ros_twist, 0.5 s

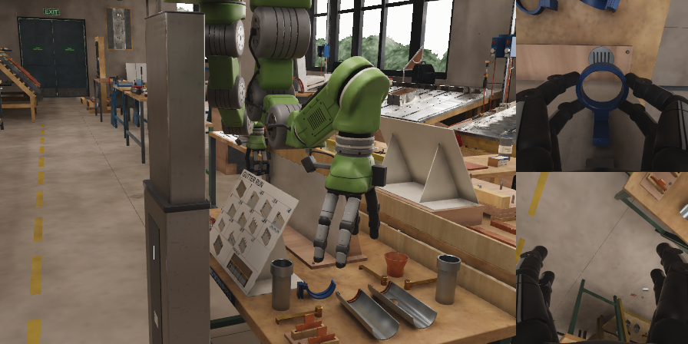R 31 -589 353, 0 0 -100, 82 57 0, 126, tips 18 -74 147, 18 74 147, -18 74 147, -18 -74 147. L 361 596 194, -1 0 -100, 1 100 0, 50, tips 19 33 146, 18 -33 146, -18 -28 145, -18 28 146. Base. Camera -412 -1243 647, 38 90 -22, 92 -39 2

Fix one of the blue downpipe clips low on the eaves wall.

right_twist: {linear: {x: 0.000, y: 0.000, z: 0.000}, angular: {x: 0.00, y: 0.00, z: 0.00}}
right_gripper: {position: 0.126}
right_thumb: {thumb_x: 0.000, thumb_y: 0.000, thumb_z: 0.000}
right_index: {index_x: 0.000, index_y: 0.000, index_z: 0.000}
right_middle: {middle_x: 0.000, middle_y: 0.000, middle_z: 0.000}
right_ring: {ring_x: 0.000, ring_y: 0.000, ring_z: 0.000}
left_twist: {linear: {x: 0.006, y: -0.003, z: -0.014}, angular: {x: -0.01, y: -0.01, z: 0.02}}
left_gripper: {position: 0.035}
left_thumb: {thumb_x: 0.000, thumb_y: 0.000, thumb_z: 0.000}
left_index: {index_x: 0.000, index_y: 0.000, index_z: 0.000}
left_middle: {middle_x: 0.000, middle_y: 0.000, middle_z: 0.000}
left_ring: {ring_x: 0.000, ring_y: 0.000, ring_z: 0.000}
cmd_vel: {linear: {x: 0.000, y: 0.000}, angular: {z: 0.000}}
